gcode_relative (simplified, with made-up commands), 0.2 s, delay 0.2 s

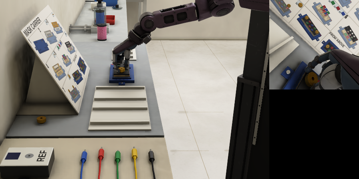R 98 -527 47, 0 0 -100, 71 -71 0, 6, tips -2 26 105, 27 52 106, 5 37 61, -8 35 55, -18 33 50. Base. Camera 1046 426 522, -67 -63 -38, -69 73 1

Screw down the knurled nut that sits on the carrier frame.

G91 G1 X0.0 Y0.0 Z0.0 A0.0 B0.0 C0.0 S0.0
M100 (thumb) 1.4 -1.2 0.4
M100 (index) -0.9 1.1 0.2
